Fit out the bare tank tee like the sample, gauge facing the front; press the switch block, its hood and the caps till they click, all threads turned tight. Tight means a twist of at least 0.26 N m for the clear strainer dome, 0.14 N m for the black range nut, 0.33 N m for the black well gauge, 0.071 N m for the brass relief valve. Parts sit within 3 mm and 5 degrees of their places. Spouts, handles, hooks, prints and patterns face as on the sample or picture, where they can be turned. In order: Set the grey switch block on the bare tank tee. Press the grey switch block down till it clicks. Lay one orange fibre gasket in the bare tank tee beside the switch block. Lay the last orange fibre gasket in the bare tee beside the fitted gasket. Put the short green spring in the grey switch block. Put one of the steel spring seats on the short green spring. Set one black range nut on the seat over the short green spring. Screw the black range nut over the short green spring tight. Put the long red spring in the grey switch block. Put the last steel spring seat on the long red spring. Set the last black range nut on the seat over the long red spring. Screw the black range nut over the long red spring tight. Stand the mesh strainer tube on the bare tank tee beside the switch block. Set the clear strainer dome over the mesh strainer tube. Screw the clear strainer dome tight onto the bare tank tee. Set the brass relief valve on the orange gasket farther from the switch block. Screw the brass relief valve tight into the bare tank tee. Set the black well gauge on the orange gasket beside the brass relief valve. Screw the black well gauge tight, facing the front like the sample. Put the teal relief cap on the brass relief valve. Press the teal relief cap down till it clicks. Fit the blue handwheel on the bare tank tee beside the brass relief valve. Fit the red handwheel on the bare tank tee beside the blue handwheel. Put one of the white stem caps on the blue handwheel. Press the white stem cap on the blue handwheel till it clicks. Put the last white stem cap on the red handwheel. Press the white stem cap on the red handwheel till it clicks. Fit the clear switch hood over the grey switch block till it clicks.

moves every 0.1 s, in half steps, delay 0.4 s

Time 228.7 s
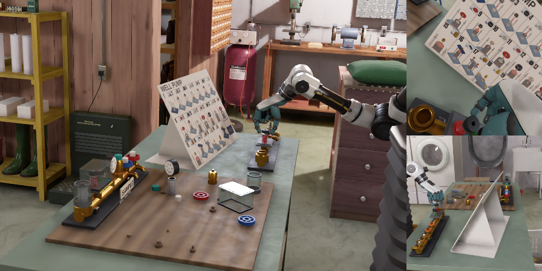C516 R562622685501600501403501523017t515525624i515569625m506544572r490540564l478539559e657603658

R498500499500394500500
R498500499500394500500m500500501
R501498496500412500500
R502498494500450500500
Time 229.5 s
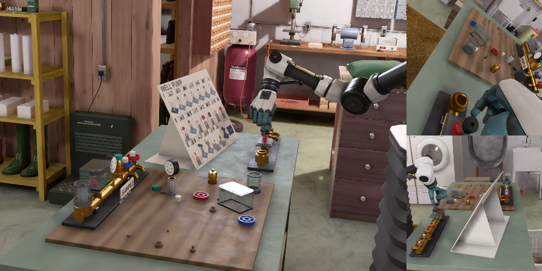C516 R561622685500600500459500409017t515525624i515569625m506544574r490540566l478539559e631585663

Rt500504500i500496500
R498500499
Rt500504500i500496500
R503500499500508500500t500503500i500496500
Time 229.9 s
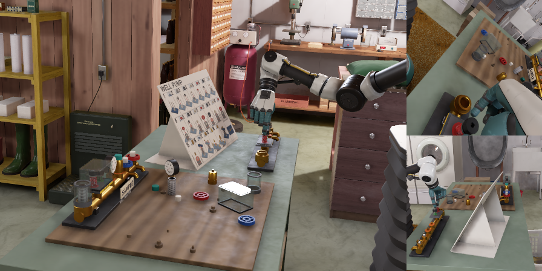C516 R562622685500600500472500404017t515525624i515569625m506544574r490540566l478539559e628583662

R503500499502542501500t500503500i500496500
R503500499502580501500t500499500i500495500
R503500497500600500500t501505499i501494499
R503500497498604499500t502520493i503479492m500500497r500500498l501500498
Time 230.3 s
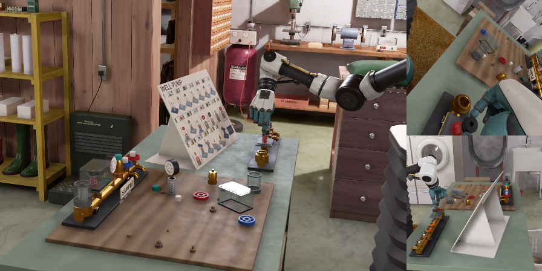C516 R561622685500600500472500404011t515529624i515566625m506544574r490540566l478539559e628583662

R501502496499606502500t504534485i506467483r500500497
R501502496499606502500t505536482i508463479m500500497l501501497
R501500496499606502500t505536482i508463479m500500497r500500497
R500500496500606500500i507463480m500500497r500500497l501500498
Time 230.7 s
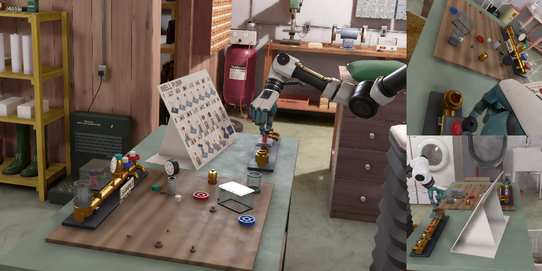C516 R561621685501600501433501426009t515529624i515564626m506544574r490540566l478539559e643590666

R499500497502606501500m500500497r500500497l500500498
R499500497502606501500t506536482m500500497r500500497l500500498
R501500498502606501500
R501500498503608499500m500500497r500501497l500501498
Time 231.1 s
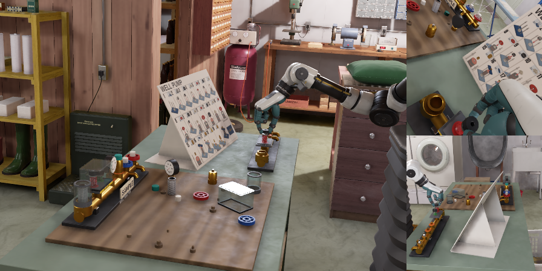C516 R562622685501600499401501489005t514532623i516562625m506544571r490540563l479540556e658597665

R501500498501608498500
R499500497501606498500m500500497l500501498
R501500498501606498500
R501500498503606499500t507536482m500501498r500501499l500501499
